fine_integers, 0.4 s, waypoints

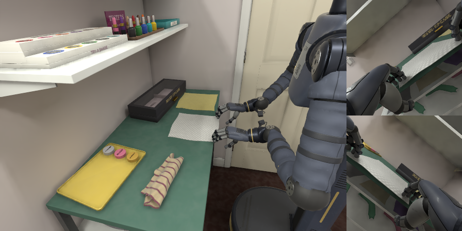R 400 -148 453, 56 20 -80, 76 27 59, 54, tips 15 12 125, 21 77 125, 4 84 125, -13 81 122, -28 83 109. L 361 59 452, 59 7 -80, -80 -9 -59, 57, tips 15 -12 124, 21 -82 126, 4 -85 125, -13 -81 121, -27 -86 109. Base. Camera 230 784 1021, 40 -77 -50, -90 -44 -6
39976,-14803,45273,15431,21979,7232,5360,1483,1224,12451,2062,7746,12516,419,8421,12524,-1274,8144,12186,-2755,8293,10924,36109,5896,45182,-19410,17427,-5725,5662,1495,-1215,12439,2133,-8226,12562,402,-8527,12533,-1273,-8108,12120,-2722,-8608,10928,0,0,0

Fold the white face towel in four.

41443,-14550,46216,14324,22226,8137,4595,1487,1802,12451,2061,7079,12516,419,8498,12521,-1272,7375,12188,-2758,7508,10926,37477,6219,46063,-18949,17018,-6199,4813,1503,-1826,12440,2131,-7457,12562,406,-8635,12534,-1272,-7338,12123,-2725,-7968,10936,6,1,0
